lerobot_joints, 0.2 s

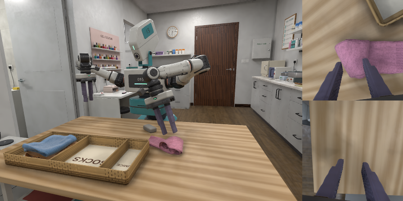R joints 132 53 -111 109 -63 95 -40, 400 -250 943, 0 0 -100, 100 5 0, 39. L joints 117 41 -119 85 -87 91 28, 540 353 861, 7 35 -94, -18 -92 -35, 44. Torso joints 213. Base. Camera 1221 607 1137, -88 -43 -19, -44 90 -3
{"right_j1.pos": 131.7, "right_j2.pos": 52.8, "right_j3.pos": -110.7, "right_j4.pos": 109.0, "right_j5.pos": -62.8, "right_j6.pos": 95.1, "right_j7.pos": -40.1, "right_grip.pos": 31, "left_j1.pos": 116.7, "left_j2.pos": 40.7, "left_j3.pos": -118.9, "left_j4.pos": 84.8, "left_j5.pos": -87.5, "left_j6.pos": 91.2, "left_j7.pos": 27.6, "left_grip.pos": 34, "t1.pos": 212.8, "forward.pos": 0.0, "left.pos": 0.0, "turn_left.pos": 0.0}

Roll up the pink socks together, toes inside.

{"right_j1.pos": 131.7, "right_j2.pos": 52.8, "right_j3.pos": -110.7, "right_j4.pos": 109.0, "right_j5.pos": -62.8, "right_j6.pos": 95.1, "right_j7.pos": -40.1, "right_grip.pos": 31, "left_j1.pos": 115.3, "left_j2.pos": 48.3, "left_j3.pos": -114.7, "left_j4.pos": 75.8, "left_j5.pos": -78.9, "left_j6.pos": 90.7, "left_j7.pos": 12.7, "left_grip.pos": 32, "t1.pos": 212.7, "forward.pos": 0.0, "left.pos": 0.0, "turn_left.pos": 0.0}
